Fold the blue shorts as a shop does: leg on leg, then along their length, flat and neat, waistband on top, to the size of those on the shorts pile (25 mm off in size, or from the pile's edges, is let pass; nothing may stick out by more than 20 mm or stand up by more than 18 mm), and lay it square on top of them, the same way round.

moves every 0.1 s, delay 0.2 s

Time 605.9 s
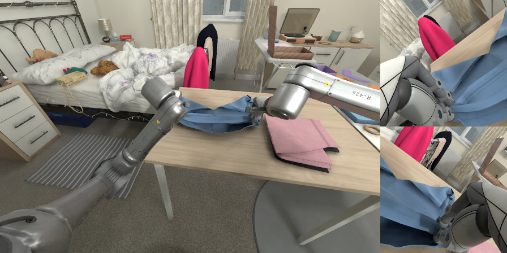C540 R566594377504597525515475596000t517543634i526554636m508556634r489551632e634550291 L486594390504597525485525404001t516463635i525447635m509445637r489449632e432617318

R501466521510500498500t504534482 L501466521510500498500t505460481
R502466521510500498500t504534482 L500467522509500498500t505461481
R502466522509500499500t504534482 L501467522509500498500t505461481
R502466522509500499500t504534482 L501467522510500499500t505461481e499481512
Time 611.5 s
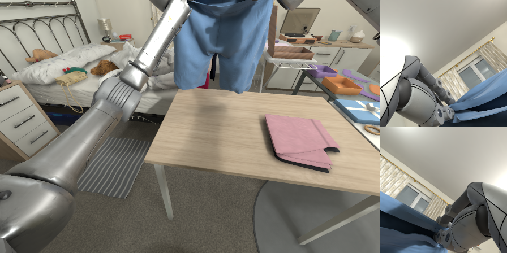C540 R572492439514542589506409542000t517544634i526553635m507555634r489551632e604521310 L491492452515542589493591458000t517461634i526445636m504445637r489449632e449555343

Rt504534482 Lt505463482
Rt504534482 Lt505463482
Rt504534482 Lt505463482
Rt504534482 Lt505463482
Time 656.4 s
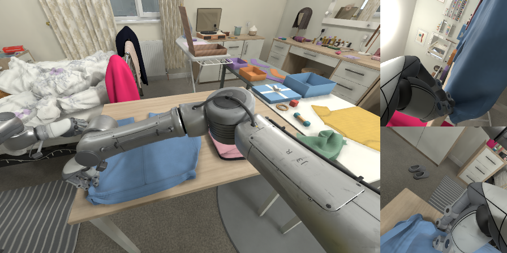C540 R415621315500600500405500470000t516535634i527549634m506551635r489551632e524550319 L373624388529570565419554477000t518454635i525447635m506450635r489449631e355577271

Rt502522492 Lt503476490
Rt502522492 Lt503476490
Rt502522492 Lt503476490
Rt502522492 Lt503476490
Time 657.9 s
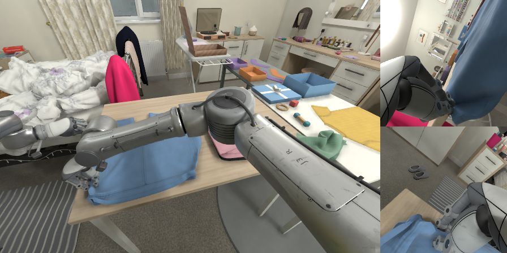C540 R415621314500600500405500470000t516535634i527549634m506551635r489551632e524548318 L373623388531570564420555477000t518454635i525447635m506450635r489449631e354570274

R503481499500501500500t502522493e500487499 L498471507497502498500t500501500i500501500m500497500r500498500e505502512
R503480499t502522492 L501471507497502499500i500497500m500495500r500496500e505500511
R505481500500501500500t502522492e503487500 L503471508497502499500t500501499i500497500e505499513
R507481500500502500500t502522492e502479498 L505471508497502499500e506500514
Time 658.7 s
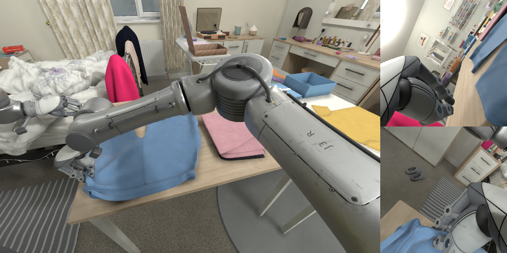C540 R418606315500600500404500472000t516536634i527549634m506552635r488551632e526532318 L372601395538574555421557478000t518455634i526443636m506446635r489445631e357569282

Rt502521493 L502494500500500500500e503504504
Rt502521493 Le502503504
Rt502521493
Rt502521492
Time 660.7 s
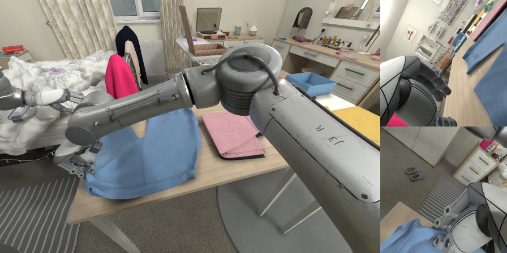C540 R419603316500600500404500473000t516536634i527549634m506552635r488551632e528529318 L375597394531584545415545474045t513481634i526419637m506420636r489419632e357564284

Rt502521492 L506509495491502512500
Rt502521492 L506510495491502513500
Rt502521493 L507511495491501513500
Rt502521493 L507512495491501513500
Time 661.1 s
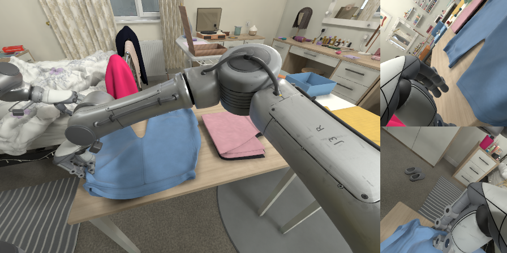C540 R419603316500600500404500473000t516536634i527549634m506552635r489551632e528529318 L377601392516593533407525472054t513485634i525414636m507414635r489414631e357559286

Rt502521492 L507514495491502513500
Rt502521492 L506517496491501513500
Rt502521492 L506518496492500512500
Rt502521492 L505516497495500510500e505501509
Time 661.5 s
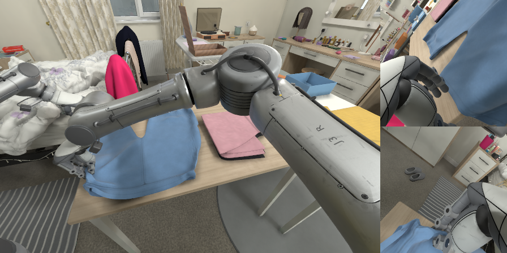C540 R419603316500600500404500473000t516536634i527549634m506552635r488551632e528529318 L379607390498598519404504473054t513485634i525414636m507414635r489414631e359557290

Rt502521492 L504513497497500507500
Rt502521493 L502511498498500504500
Rt502521493 L502512498
Rt502521492 L501509499
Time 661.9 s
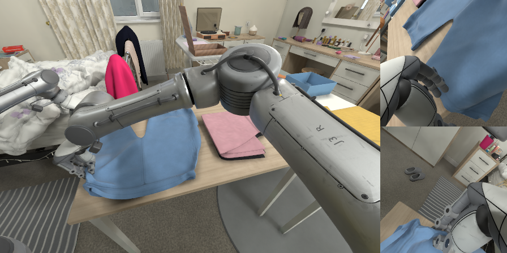C540 R419603316500600500404500473000t516536634i527549634m506552635r488551632e528529318 L380614389484598510405487473054t513485634i525414636m507414635r489414631e361557293

Rt502521492 L501506499
Rt502521492
Rt502521492 L501500498
Rt502521492
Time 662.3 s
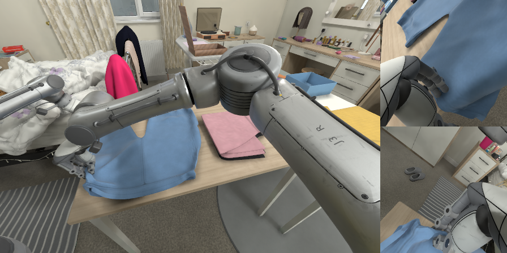C540 R419603316500600500404500473000t516536634i527549634m506552635r488551632e528529318 L380619389483598509405486473054t513485634i525414636m507414635r489414631e361560293

Rt502521493 Li500500499
Rt502521493
Rt502521492 L501500499i501500500
Rt502521492 L504500502498500500500
Rt502521492 L509500504496500499500
Rt502521492 L514500507496499499500i500498500
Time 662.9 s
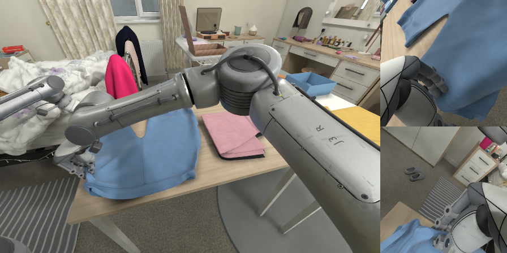C540 R419603316500600500404500473000t516536634i527549634m506552635r489551632e528529318 L380619389483598510405486473054t513485634i524415635m507414635r489414631e361560293

Rt502521492 L518500509496499499500
Rt502521493 L519500509i500496500
Rt502521493 L520500509i500495501
Rt502521492 L520499509
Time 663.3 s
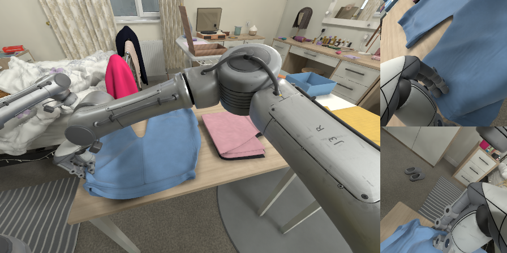C540 R419603316500600500404500473000t516536634i527549634m506552635r489551632e528529318 L385619391485599504405486473053t513485634i525417635m507414635r489414631e365562299

Rt502521492 L520500509i500494501
Rt502521492 L520500508
Rt502521492 L520500508i501494500
Rt502521492 L520500509
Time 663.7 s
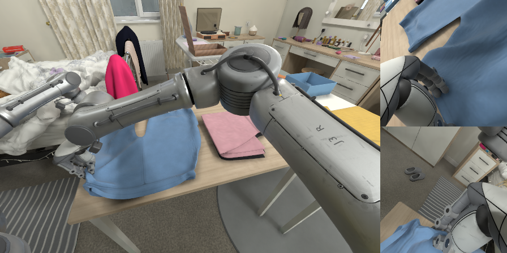C540 R419603316500600500404500473000t516536634i527549634m506552635r488551632e528529318 L392619396485599503405486473053t513485634i525416635m507414635r489414631e368564304

Rt502521493 L520500509
Rt502521493 L520500508
Rt502521492 L519500508
Rt502521492 L516500506
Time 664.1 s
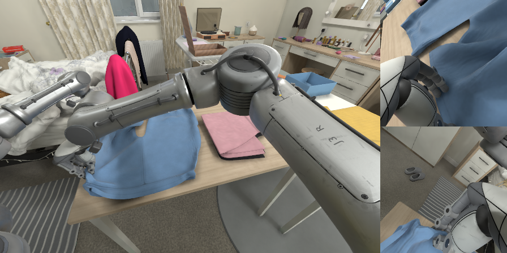C540 R419603316500600500404500473000t516536634i527549634m506552635r489551632e527529318 L400619400485599503405486473054t513485634i525414635m507414635r489414631e372566308

Rt502521492 L511500504
Rt502521492 L506500502i499496501
Rt502521492
Rt502521493
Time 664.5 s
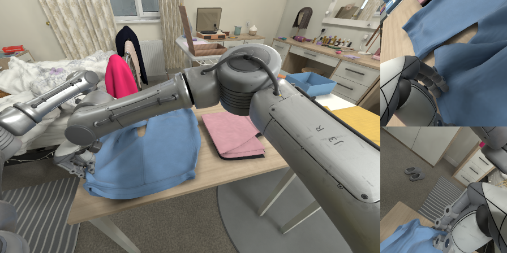C540 R419603316500600500404500473000t516536634i527549634m506552635r488551632e527529318 L406619402485599503405486474054t513485634i526414635m507414635r489414631e375567312

Rt502521493 Li498495500
Rt502521492 L501500500
Rt502521492 L500495500
Rt502521492 L498488499i499496500
Rt502521492 L495480497501500499500i500499500
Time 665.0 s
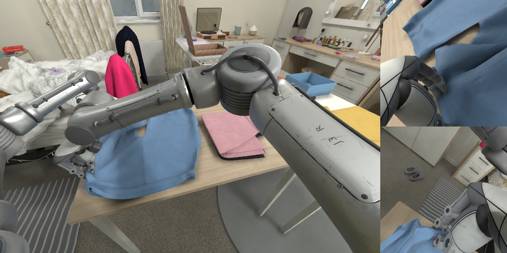C540 R419603316500600500404500473000t516536634i527549634m506552635r488551632e527529318 L407619403485599503404487474055t513485634i524413636m507414635r489414631e375567312

Rt502521493 L491476495501500497500t500496500i501502500m500501500r500503500
Rt502521493 L485478493501500495500t501491499i501505500m500502500r500504500
Rt502521493 L480482492501500493500t500501500i501502500m500500501r500499500e493492494
Rt502521492 L477486492501499493500t500499500m500501500r500499500e492493491
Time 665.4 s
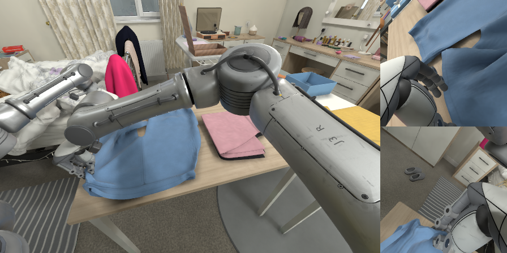C540 R419603315500600500404500473000t516536634i527549634m506552636r489551632e527529318 L404611402488599504404490474053t513483634i524411636m507415635r489415631e374564311

Rt502521492 L476488491501499494500t499505500i500501500m500499500r500497500
Rt502521492 L476492490500500495500r500499500
Rt502521492 L477494490500500496500
Rt502521492 L481496492501500497500
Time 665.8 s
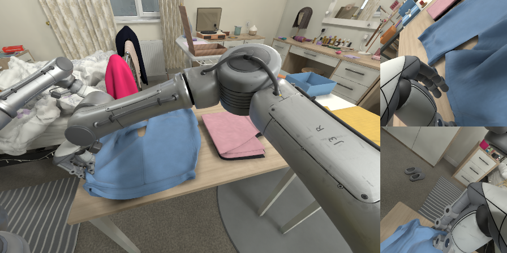C540 R419603316500600500404500473000t516536634i527549634m506552636r489551632e528529318 L394606398497600506404499473052t513482634i525414636m506415635r489414631e369561306

Rt502521493 L486497494501500498500
Rt502521493 L494499496500500499500
Rt502521492
Rt502521492 L501499499
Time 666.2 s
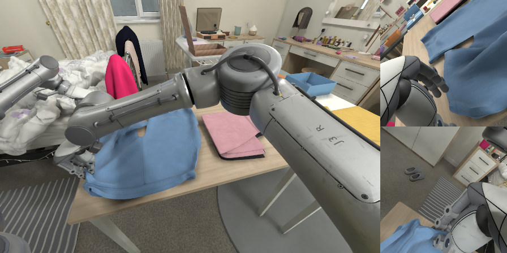C540 R419603316500600500404500473000t516536634i527549634m506552636r489551632e528529318 L387605396502600506404504473054t513484634i525414636m507415635r489414631e367560303

Rt502521492
Rt502521492 L501499498
Rt502521492 L502502495
Rt502521493 L502505492
Rt502521493 L503510488
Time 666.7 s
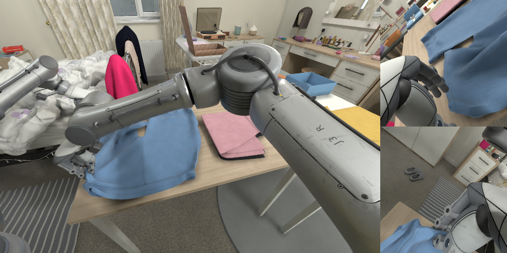C540 R419603316500600500404500473000t516536634i527549634m506552636r489551632e528529318 L387605396502600506404503473054t513484634i525414636m507415635r489414631e367560303

Rt502521492 L503513485500500499500
Rt502521492 L504515484
Rt502521492 L504514485
Rt502521492 L503510487500500499500
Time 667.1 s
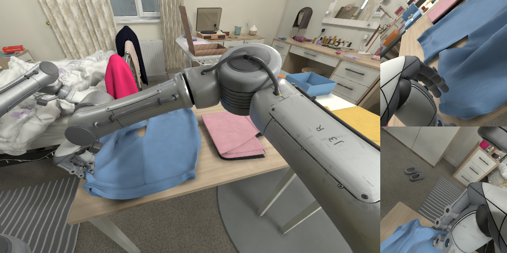C540 R419603316500600500404500473000t516536634i527549634m506552636r489551632e528529318 L388610392502600506404504473054t513484634i525414636m507414635r489414631e364561298

Rt502521492 L502508490
Rt502521493 L502511494
Rt502521493 L502513496
Rt502521492 L501512498e502505502
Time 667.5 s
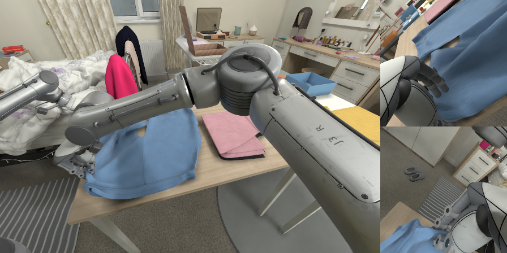C540 R419603316500600500404500473000t516536634i527549634m506552636r489551632e528529318 L389615387503600506404505473054t513484634i525414636m507414635r489414631e361562293

Rt502521492 L501509498
Rt502521492 L501503499501500500500
Rt502521492 L501500498
Rt502521492
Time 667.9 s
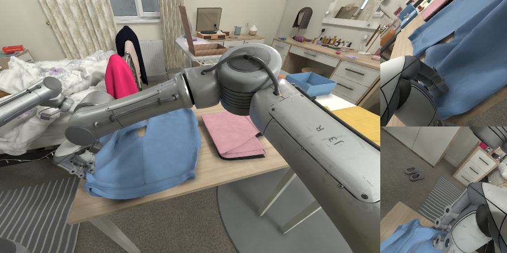C540 R419603316500600500404500473000t516536634i527549634m506552636r489551632e528529318 L389620386504600506404505473054t513484634i525414636m507414635r489414631e361564293

Rt502521493
Rt502521493
Rt502521492
Rt502521492 Lt500498500i500502500m500502500r500502500
Rt502521492 L501500499t501495500i500505500m500505500r500505500
Rt502521492 Lm500505500r500505500
Rt502521492 L500500499t501496500i500506500m500505500r500505500
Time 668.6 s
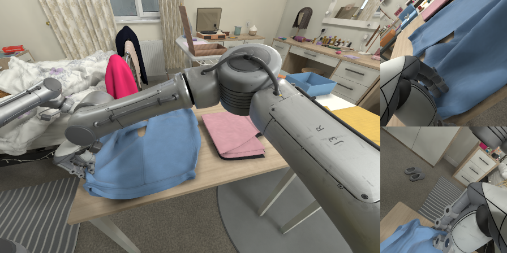C540 R419603316500600500404500473000t516536634i527549634m506552636r489551632e528529318 L389621386504600507404506473053t513484634i525415636m506415635r489414631e361564293

Rt502521493 Lt501496501i500506500m500505500r500505500
Rt502521493 Li500506500m500505500r500505500
Rt502521492 Lt501496500i500506500m500505500r500505500
Rt502521492 L499501498t501495500i500507500m500505500r500505500
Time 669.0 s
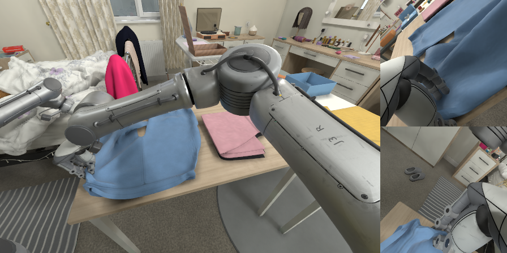C540 R419603316500600500404500473000t516536634i527549634m506552636r489551632e528529318 L389621386504600507404506473042t514478634i525420636m506421635r489421632e361564293

Rt502521492 Lt501495500i500507500m500505500r500505500
Rt502521492 Lt501495500i500507500m500506500r500505500
Rt502521492 L499501499t501495500i500508499m500506500r500505500
Rt502521493 Lt500499500i500508499m500506500r500506500
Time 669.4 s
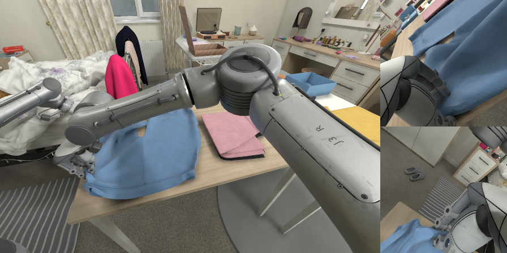C540 R419603316500600500404500473000t516536634i527549634m506552636r489551632e527529318 L389620386504600507404506473032t515474634i525424636m506426636r489427632e361564293

Rt502521493 Li500508500m500506500r500506500
Rt502521492 L500501499i500506500m500506500r500506500
Rt502521492 L499501498i500507500m500506500r500506500
Rt502521492 Li500508499m500506499r500506500
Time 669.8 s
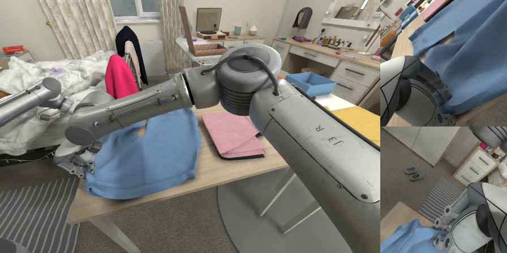C540 R419603316500600500404500473000t516536634i527549634m506552636r489551632e527529318 L389620386504600507404506473021t515471635i525433636m507434636r489435632e361564293

Rt502521492 L499502498i500507499m500506499r500506500
Rt502521492 Li500507500m500506500r500506500
Rt502521493 Li500503500m500505500r500506500
Rt502521493 L499502499i499500499m500505500
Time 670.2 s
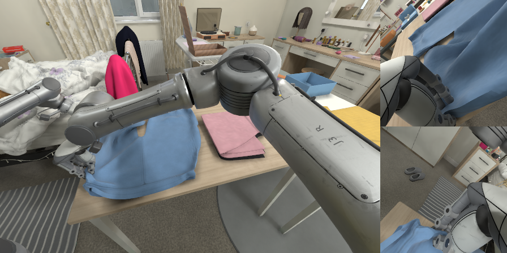C540 R419603316500600500404500473000t516536634i527549634m506552636r489551632e527529318 L389620386504600507404506473014t515472635i525441636m507442635r489442632e361564293

Rt502521492 Lt501488498i498507498m500503499
Rt502521492 Lt503474493i497512495m499505497
Rt502521492 Lt504463486i496519491m499508495
Rt502521492 Lt504466486m499508495
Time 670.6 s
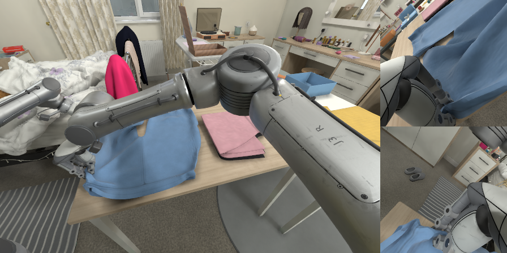C540 R419603316500600500404500473000t516536634i527549634m506552636r488551632e527529318 L388620386504600507404506473006t515470634i524447635m507447635r489448632e361564293

Rt502521492 Lt503473490i497515493m500507497
Rt502521493 Lt502478493i498512495m500506498
Rt502521493 Lt502480493i498511495
Rt502521492 Lt502478493m499507498
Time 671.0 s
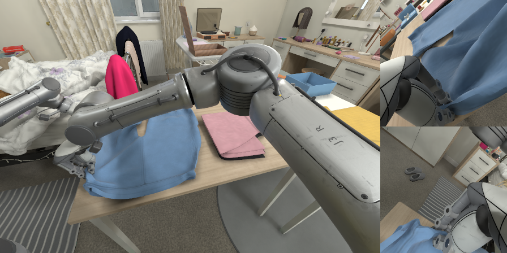C540 R419603316500600500404500473000t516536634i527549634m506552636r488551632e528529318 L388620386504600507404505473000t516464634i524449635m506448634r489448632e361564293

Rt502521492 Lt503476492m499507497
Rt502521492 Lt503475491
Rt502521492 Lt503474491i495511495m500507496
Rt502521492 Lt503473490i495512494m500508496
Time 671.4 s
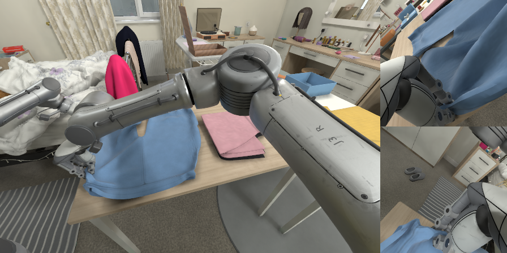C540 R419603316500600500404500473000t516536634i527549634m506552636r488551632e528529318 L388620386503600507404505473000t516465634i526450634m506449635r489448632e361564293

Rt502521493 Lt503472489
Rt502521493 Lt503471489i496514493
Rt502521492 Lt503470488i501517492m499508496
Rt502521492 Lt504469488i500518492
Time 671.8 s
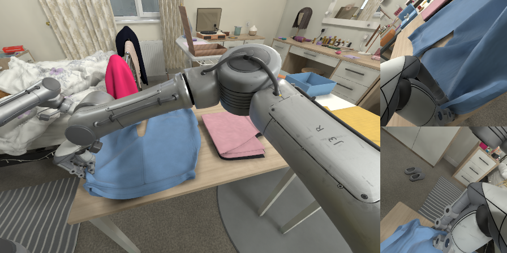C540 R419603316500600500404500473000t516536634i527549634m506552636r488551632e527529318 L388620386504600507404505473000t516464634i519448635m507449635r489448632e361564293

Rt502521492 Lt504468487m499509495
Rt502521492 Lt504467486
Rt502521492 Lt504465485i495517491
Rt502521493 Lt504465484m497510494
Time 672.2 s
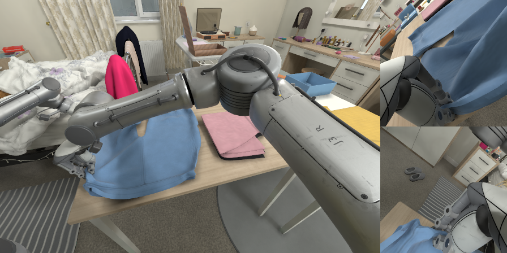C540 R419603316500600500404500473000t516536634i527549634m506552636r488551632e527529318 L388620386504600507404505473000t516464634i525450634m509449635r489448632e361564293

Rt502521493 Lt504464484i494518491
Rt502521492 Lt505463483i494519490m497511494
Rt502521492 Lt505463483
Rt502521492 Lt505463483
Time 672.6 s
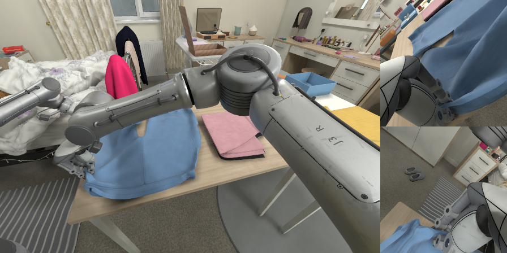C540 R419603316500600500404500473000t516536634i527549634m506552636r488551632e527529318 L388620386504600507404505473000t516464634i525449635m507448635r489448632e361564293

Rt502521492 L501500498t505463483
R502497499t502521492 L499496498501500498500t505463483
R503495499t502521493 L497490497503500496500t505463483
R504494499t502521493 L496482497505500494500t505463483
R504492499t502521492 L496476497505500493500t505463483
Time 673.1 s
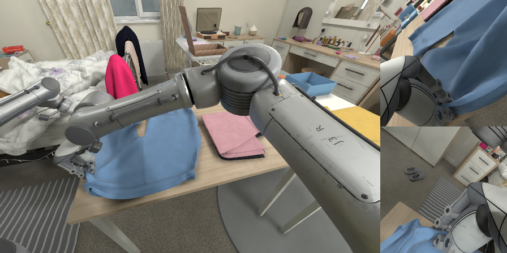C540 R419602316500600500404500473000t516536634i527549634m506552636r488551632e528529318 L388620386505600507404506473000t516463634i526449635m506448635r489448632e361564292

R505492500t502521492 L497473497505499492500t505463483
R505493500t502521492 L498473498504499493500t505463483
R505493500t502521492 L498473498504500493500t505463483
R505493500t502521493 L499473499504500493500t505463483
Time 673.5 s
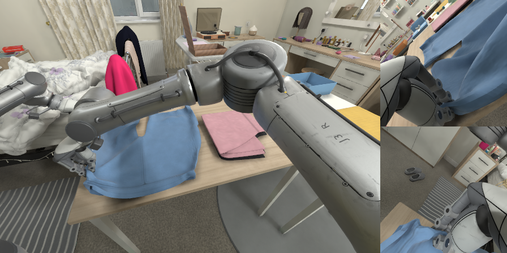C540 R421600316500600500404500473000t516536634i527549634m506552636r488551632e530528318 L387611385514598514405517473000t516463634i526449635m506448636r489448632e359562288

R505494500t502521493 L499474499503499493500t505463483e499493498
R505495500t502521492 L499475499503499494500t505463483
R504496500t502521492 L500478499503500495500t505463483
R503497499t502521492 L501484499502500496500t505463483
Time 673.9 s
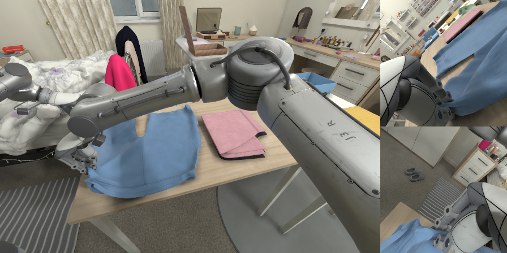C540 R423598317500600500404500473000t516536634i527549634m506552636r488551632e532526318 L386601385524595519408528474000t516463634i526449635m506448636r489448632e357558286

R502499499t502521492 L500491499501500498500t505463483
Rt502521493 Lt505463483
Rt502521493 Lt505463483
Rt502521492 Lt505463483
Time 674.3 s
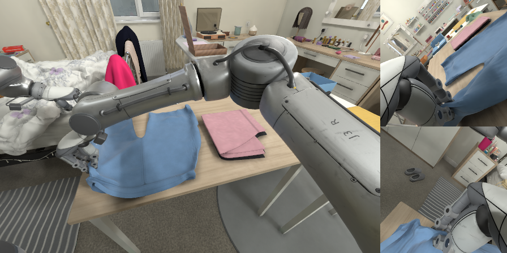C540 R424597317500600500404500473000t516536634i527549634m506552636r489551632e533526319 L386594386529593522409534474000t516463634i526448635m506448636r489448632e357557285

Rt502521492 Lt505463483
R501498498t502521492 L502498499t505463483
R504496499t502521492 L505493500t505463483
R508494500500500501500t502521492 L510487501500500501500t505463483
R512491502500500502500t502521493 L517479503501500502500t505463483
R515488503500500503500t502521493 L522474505501500503500t505463483
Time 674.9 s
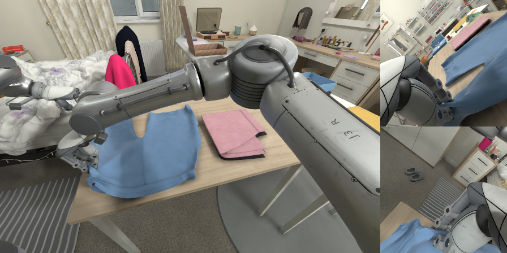C540 R424597317500600500404500473000t516536634i527549634m506552636r489551632e533526319 L387593386529593522409534475000t516463634i526448635m506448636r489448632e357557286

R517487503499500503500t502521492 L524472506501499503500t505463482
R519488504499500502500t502521492 L525473506501499503500t505463482
R520489504499500502500t502521492e520497503 L527475506t505463482
R520490504499500502500t502521492 L528477507500500502500t505463483
